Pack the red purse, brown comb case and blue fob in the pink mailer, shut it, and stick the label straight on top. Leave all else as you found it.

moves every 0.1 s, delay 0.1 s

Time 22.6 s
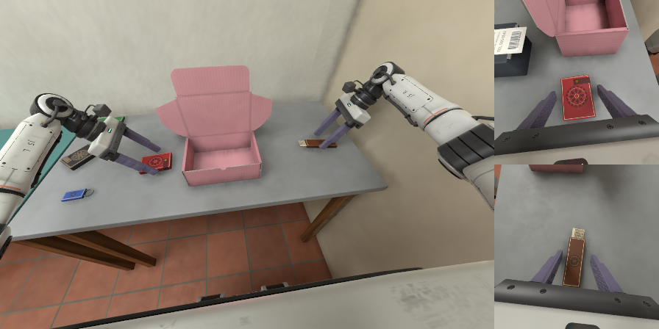C551 R570618375458591500500500600068e600557300 L420618348553584513524500403099e389575265

hold
R500500500
R500500500500500500460 L500500500500500500462
R500500500500500500460
R500500500500500500460
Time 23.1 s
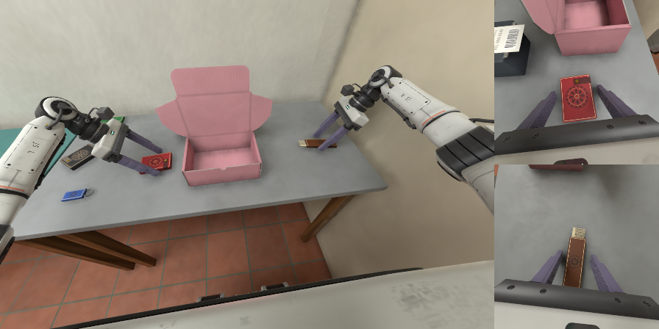C551 R570619375458591500499500600067e600557300 L420619348553584513524500403096e389575265

hold
R500500500500500500460
R500500500500500500490
R500499500500500500490 L500498500
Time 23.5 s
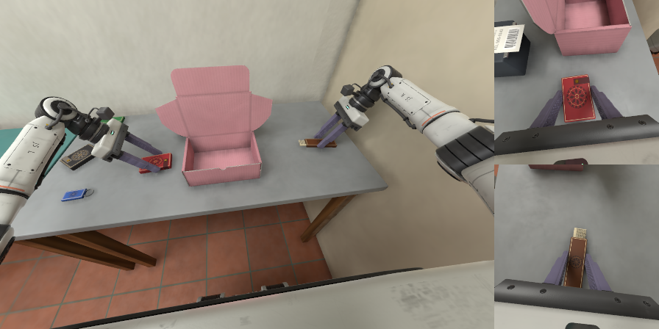C551 R570619375458591500499500600041e600557300 L420619348553584513524500403068e389575265

R501493500500500500490 L499492500
R502484500 L497484499
R505473500 L493474498
R507467500 L490467498e496489503
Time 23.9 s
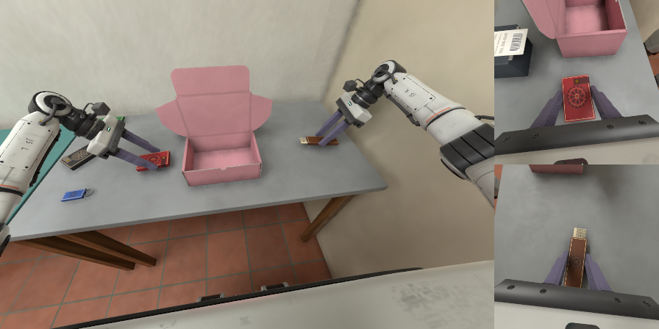C551 R572612375458591500500500600041e601555300 L418612348553584513524500403068e388573266

R508469499 L490469498
R506475499 L492476498
R504486500 L495486499
hold
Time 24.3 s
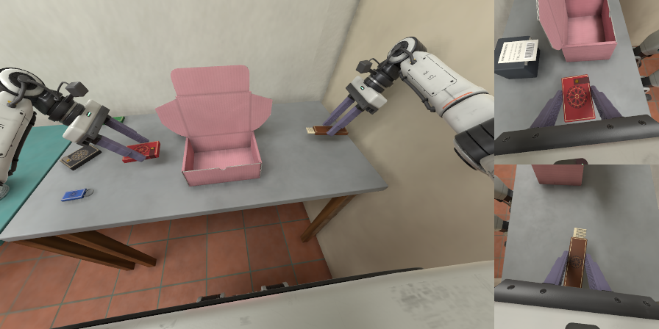C551 R574602375458591500500500600041e602550300 L415602347553584513524500403068e387568267

hold
hold
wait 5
L510497497500496500500
L521493493500492500500
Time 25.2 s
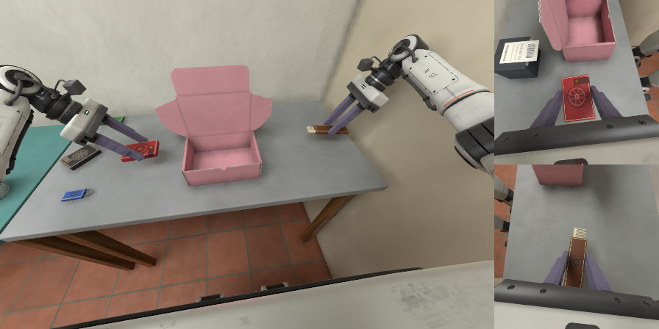C551 R574602375458591500499500600041e602550300 L415602347553584514525500403068e386569266

L531488489501488500500
L538484486502484498500
L539482486502482497500e497515483
L537482487502482497500
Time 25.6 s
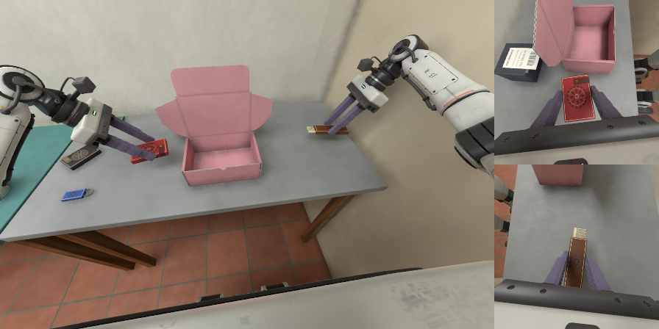C551 R574602375458591500499500600041e602550300 L430596342549583526545502411068e384575258

L534482489502482496500
L530482491501482496500
L528483493501482496500
L527485495501482496500
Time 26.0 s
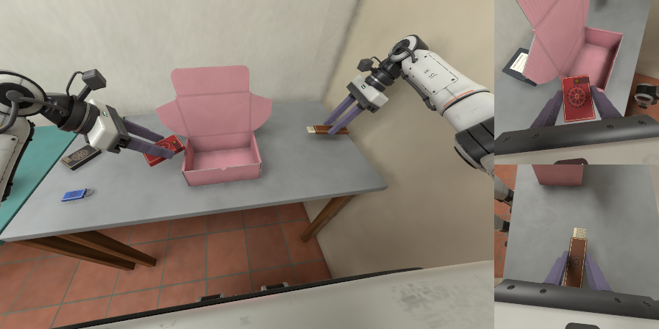C551 R574602375458591500499500600041e602550300 L444588338543580541568502426068e385578257

L525487497500482496500
L524488499499482496500
L524490502499482496500e521503522
L524493505499481496500
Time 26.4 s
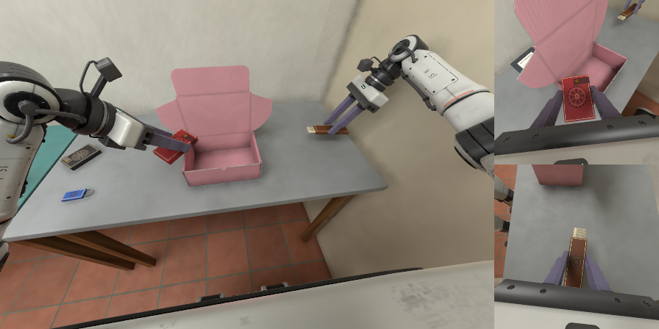C551 R574602375458591500499500600041e602550300 L455583337535578553585498448068e391580264

L524497507498481497500
L525502510497482498500e520488526
L527512515496482499500e517481526
L527522518495483500500e518484524
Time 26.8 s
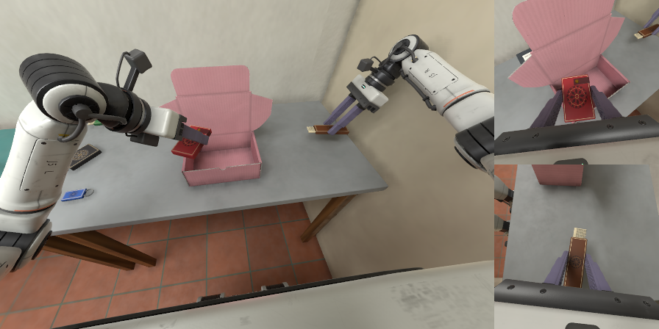C551 R574602375458591500499500600041e602550300 L465583341521579558596493473068e400576275

L523534519496488501500e520492518
L518542519496493503500e520502511
L512546515497497504500
L507545510498499505500
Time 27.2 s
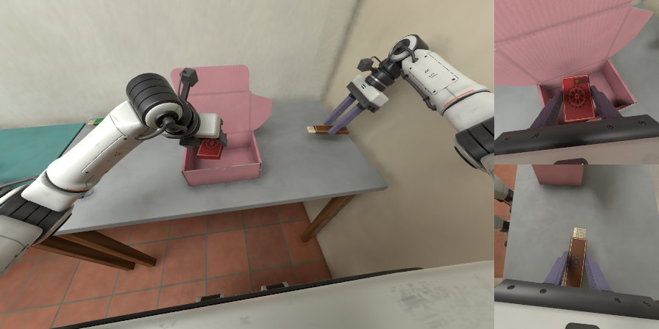C551 R574602375458591500499500600041e602550300 L475598349509583555599496490068e409575281

L503540505
L501533502500501501518
L499526500
L499518500
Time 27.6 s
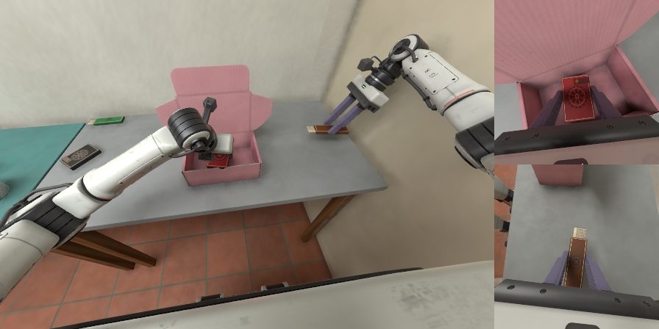C551 R574602375458591500499500600041e602550300 L476614351506584554599500490068e410580278

L500509500
hold
hold
hold
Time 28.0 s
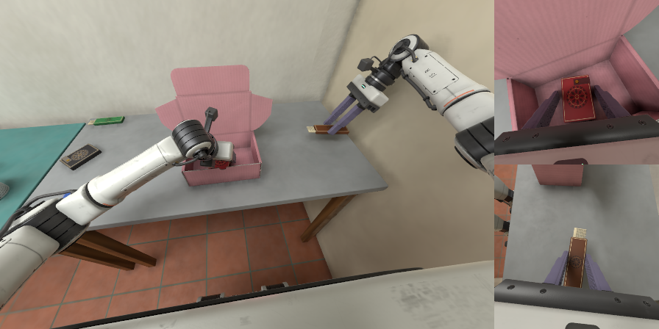C551 R574602375458591500499500600041e602550300 L476617351506584554599500490086e410581277

hold
R491500494500501500500 L500489500
R480499488500502500500 L498477500500501501474
R468494483501504501500 L491465499499505503500
R458489480500504501500 L481459499498509505500
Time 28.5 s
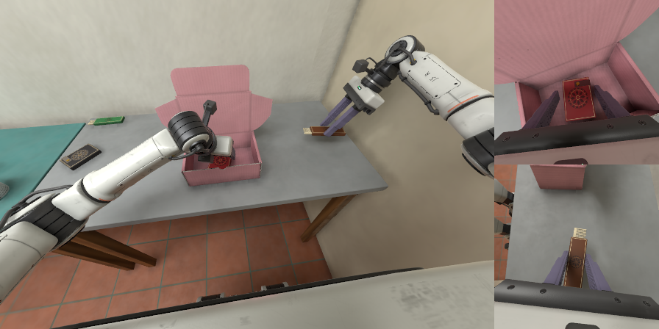C551 R566601370458591502503499600041e607553296 L474609351506584554599502487086e409577279

R452487479500504501500 L470460497499512507500
R450486481501504502500 L461466494499513508500
R450487482501504502500 L456473491500514507500
R450488482501504502500 L453480488500516506500
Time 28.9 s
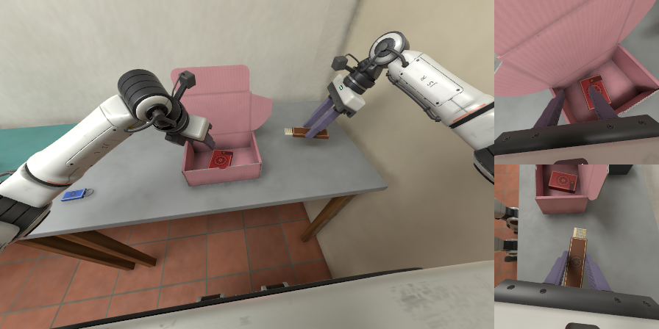C551 R545595362457590506509498600041e609554294 L459593348507585552594512468060e396567277

R449489482500504502500 L451488486500517505500
R449491483500504501500e488497510 L451494485501517504500
R448492485501504501500 L451499484501517502500
R448494485501505501500 L451503482501517501500
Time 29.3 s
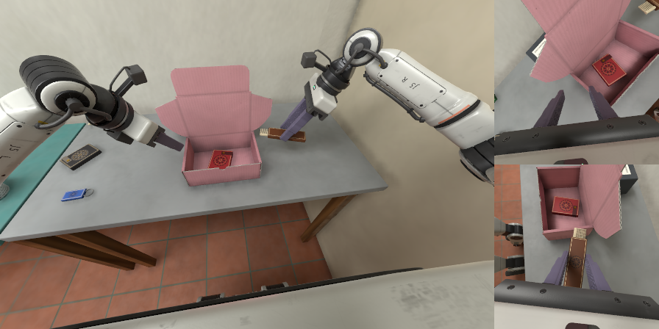C551 R523591354456589510516497599041e604554298 L437590342516585550582517445060e378563259

R448497486500505501500 L452506481501517500500
R448499487500505501500 L452508481500517500500
R447501489500505500500 L452509481500517499500
R447504491499505500500 L453509481500517498500
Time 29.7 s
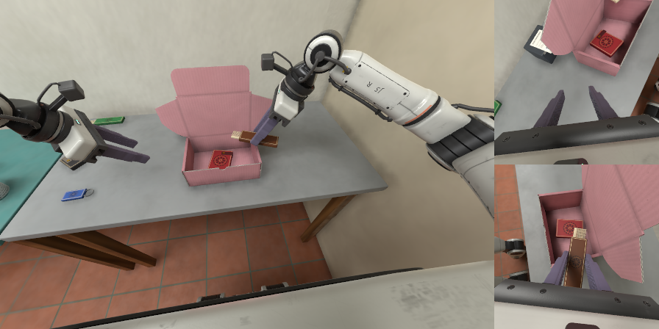C551 R500591348457589513523497597041e592554305 L416593333529585545565517426060e367557237

R449511495499505500500 L453510480500516498500
R452518498499506499500 L454511480499515498500
R460526502498506499500 L453510480498515498500
R471532504498505499500 L452510480497514497500
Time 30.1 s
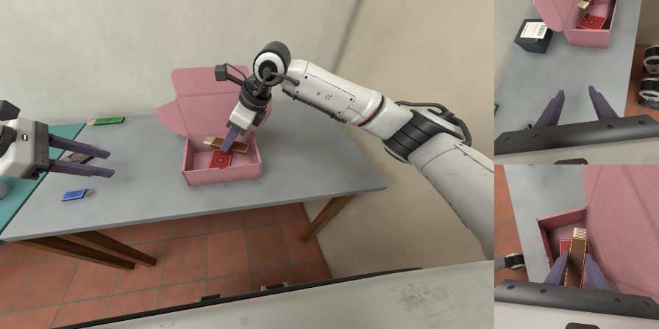C551 R479598347460590514531499595041e574556310 L396597325541584536547514413060e364552226

R485533504499504500500 L452509481497513497500
R495530503500503500513 L452508482496512498500
R500524501 L451506483494511498500
R500517500 L453506485493510498500
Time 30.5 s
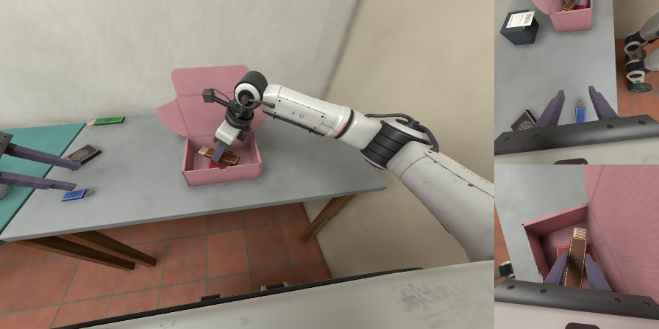C551 R475611348461591515535500594042e570562310 L374600317551583523532507405060e365554231

R501510500 L466509489494508500500
L481512494495506501500
L492509498
hold
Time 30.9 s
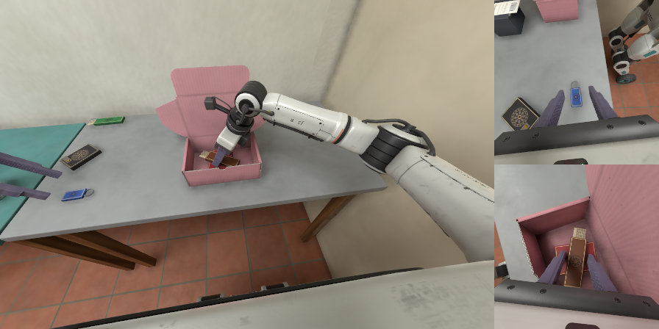C551 R475614348461591515535500594054e570563309 L364604313554583513523500403060e368556241

hold
hold
R500489500 L501510502499501500500
R502477500500500500486 L503520503
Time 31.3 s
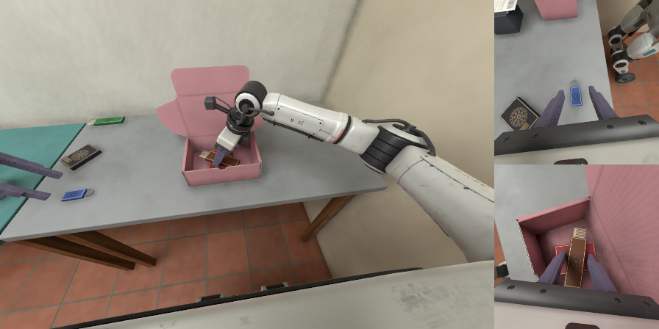C551 R475612348460591515535500594054e570562309 L364606314553584512523500403060e368556242

R514468501501500498500 L505526504500501500500
R528466500502499497500 L505526504
R541470501500496496500 L505522504500501501500
R549477502498493494500 L503516503
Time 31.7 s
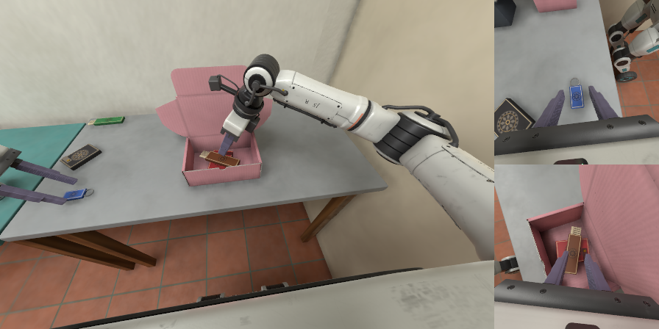C551 R486598349464592516533497594040e578555310 L366616316553584511521500402060e370560244

R551479504496491493500 L501509501
R551479505495488494500 L500503500500500500460
R550479509494486495500 L500499500500500500460
R549481514495485495500 L500499501500500500460
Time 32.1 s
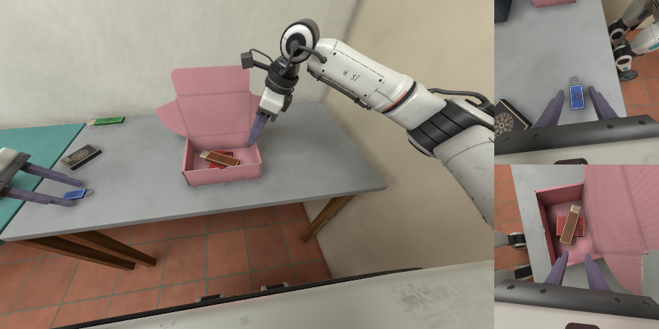C551 R508589351470595504516501599040e587548308 L367619316553584511521500402060e370561244

R547481520496484496500
R543483526498483498500 L500500500500500500460
R532489535501484502500 L500500500500500500490
R519494542503486504500 L500500500500500500490
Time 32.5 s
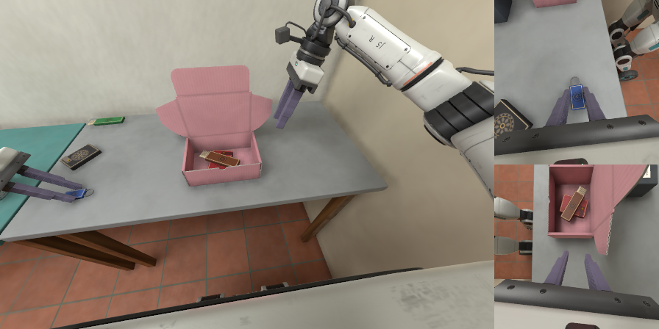C551 R526582363471596494492504600040e587542309 L367619316553584511521500402033e370561244

R504498537503491503500 L500500500500500500490
R493500527503496502500
R492501515
L500499500
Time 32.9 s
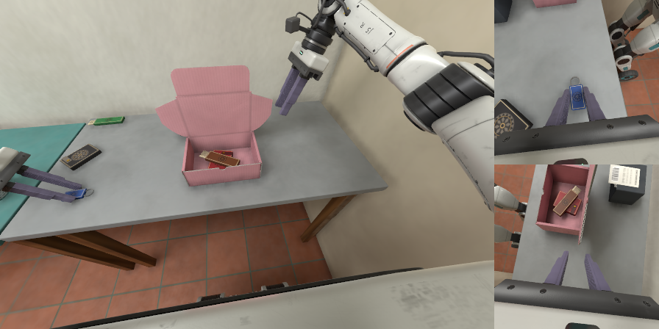C551 R526581374468594494483501599040e576538312 L367619316553584511521500402033e370561244

L499493500
L498484500
R500501500 L494474499
L490468497
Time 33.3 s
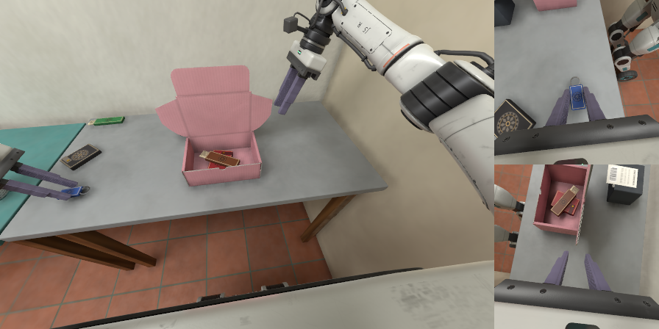C551 R526581375468595495484500599040e576538312 L365612316553584511521500402033e370558245

L489470497
L491476498
L496487499
L499496500
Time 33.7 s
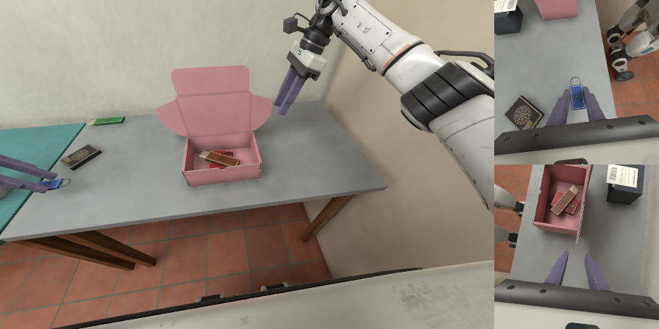C551 R526582375468595495484500599040e576538312 L362602315553584511521500402033e369554246

hold
hold
L511501503500498500500
L524501506501495500500
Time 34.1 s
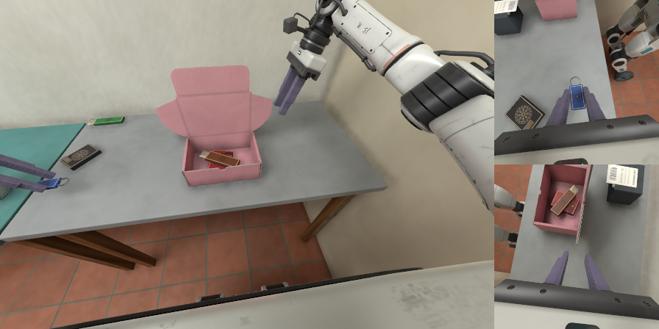C551 R526582375468595495484500599040e576538312 L363602315553584512522500402033e369554245

L537500509501492500500
L548497510501489499500
L554494511501487499500
L555491510502486498500
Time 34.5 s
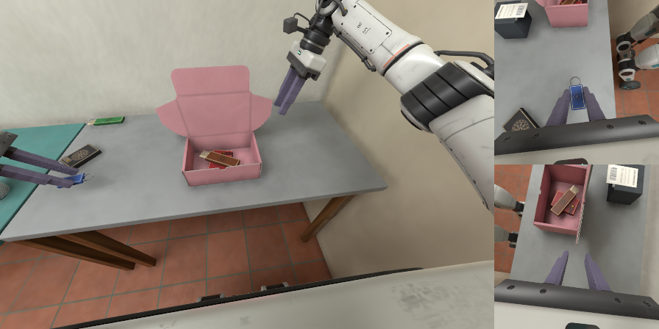C551 R526582375468595495484500599040e576538312 L383601319550584520537501407033e366556233

L554489510502485498500
L554489510502484498500
L554489510502483499500
L554490511501483499500
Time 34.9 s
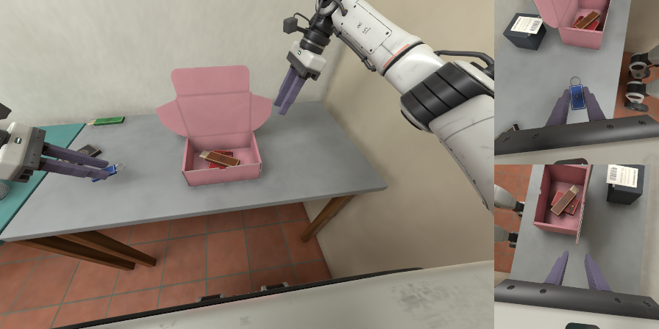C551 R526582375468595495484500599040e576538312 L406597324544583534558503418033e365554228

L553490512501483499500
L553491514501482499500
L552493514501482499500
L552494515500482499500
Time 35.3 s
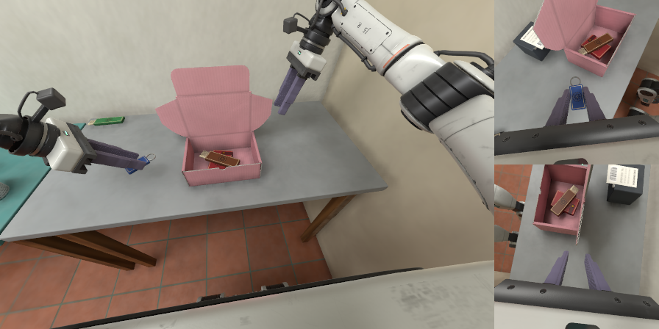C551 R526581375468595495484500599040e576538312 L429593329534583545577504436033e368559238

L551496516500482499500
L551498518500483499500
L551500519500484499500
L550502521499484499500
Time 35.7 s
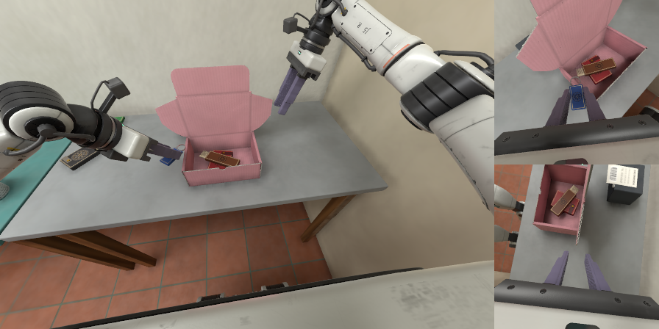C551 R526581375468595495484500599040e576538312 L451592337522583552590503457033e381567261

L548506522499484499500
L547510522499485499500
L543515521499486499500
L536520519499488499500
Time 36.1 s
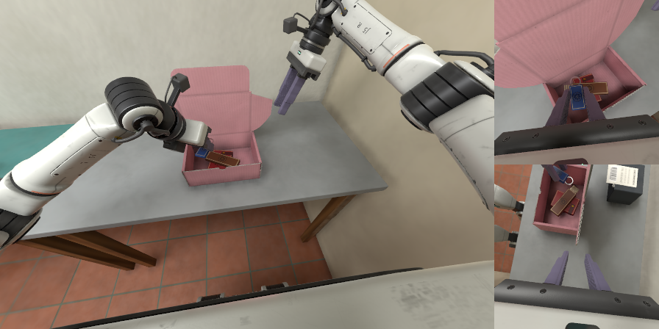C551 R526581375468595495484500599040e576538312 L471597346511584554598501479033e403570280

L523525513500491499500
L511528506500493499512
L503525502
L500519500
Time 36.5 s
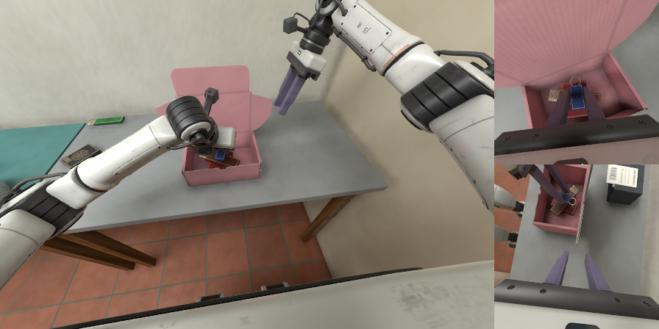C551 R526581375468595495484500599040e576538312 L478608350505584554599500490033e411575282

L499509500
hold
hold
hold
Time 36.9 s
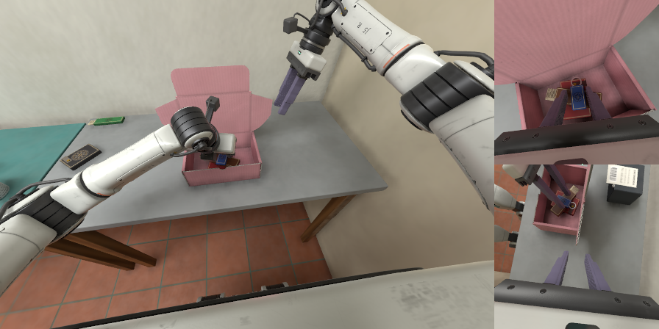C551 R526581375468595495484500599040e576538312 L478610350506584554599500490045e410576281

L500501500
hold
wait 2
L500489500
L499479499500501500495
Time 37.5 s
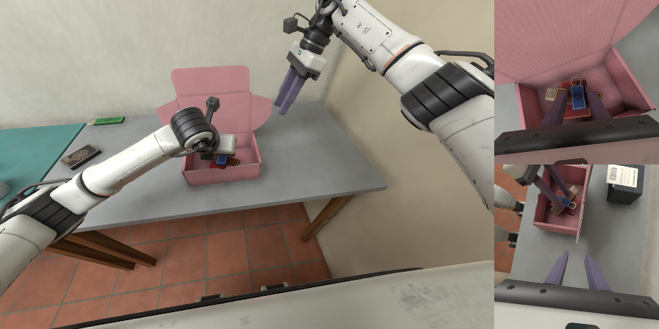C551 R526582375468595495484500599040e576538312 L478610350506584554599500490045e410575281

L497473498498506502500
L493473496495511504500
L486474493493514506500
L478475491493515506500
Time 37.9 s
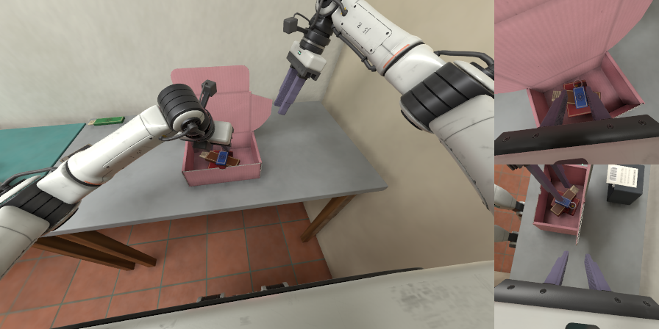C551 R526582375468595495484500599040e576538312 L476598349508587549598503478040e408568284

L470477491492515506500
L466481491492515507500
L463484493493515507500
L462487495493515506500e478476492
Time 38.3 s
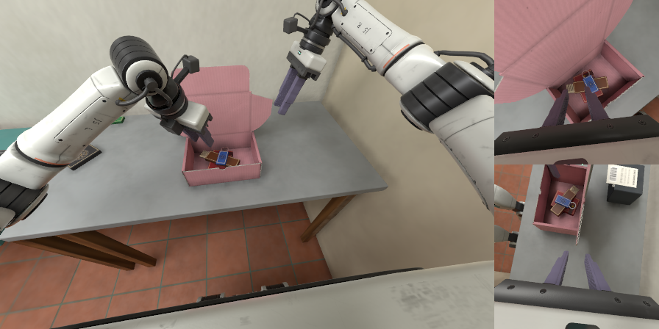C551 R526581375468595495484500599040e576538312 L463589345509592538589509456040e399559282

L461489497493515506500e479477491
L461490499494515505500e483483491
L463491501494516504500e486484492
L465492503495517504500e486479492
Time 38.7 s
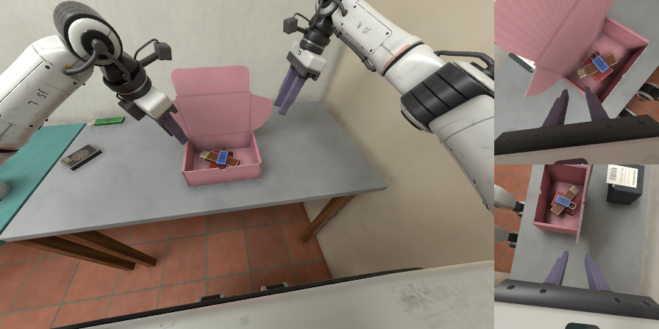C551 R526582375468595495484500599040e576538312 L446584344509596526576510436040e391551278

L467493505496517504500
L469494507496517503500
L472495509496517502500
L475495510496517501500
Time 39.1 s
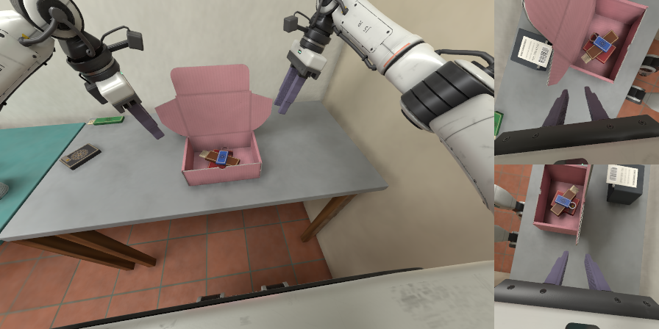C551 R526581375468595495484500599040e576538312 L432580346511598517556508418040e388544276

L481496512496518501500
L486496515497518501500
L494497518497517501500
L501497519497516502500
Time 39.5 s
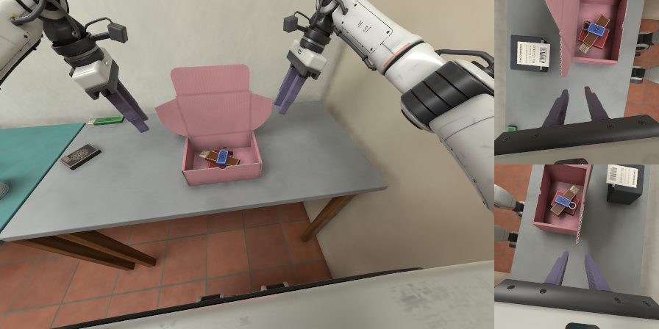C551 R526581375468595495484500599040e576538312 L424579352514599508533503406040e395540282

L505498517498513502500
L506499513499509502500
L503500507
L501500502500501501500
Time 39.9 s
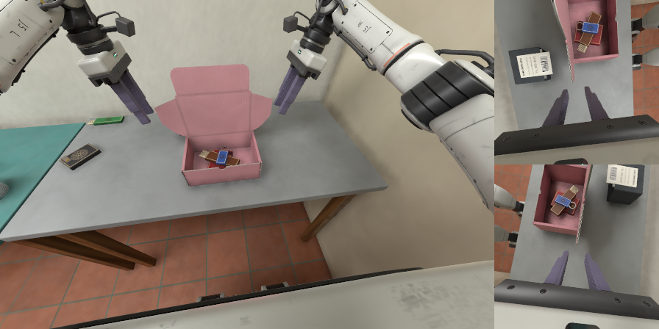C551 R526581375468595495484500599040e576538312 L426578358513599502516500401040e404535287

hold
hold
R490503499 L511503503
R480505497 L520506504
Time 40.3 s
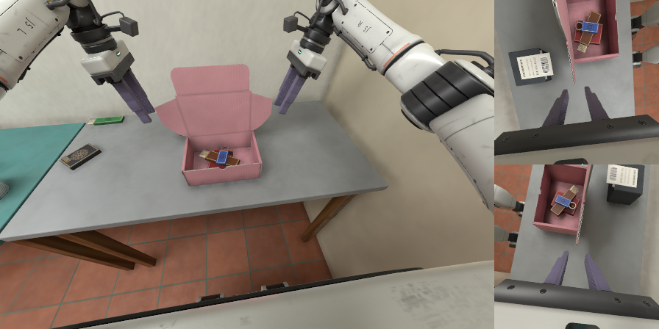C551 R526581375468595495484500599040e575538312 L426578358512599502516500401040e405536288

R478506497 L522506504
R481505498 L518505503
R488503498 L511503502
L504501501
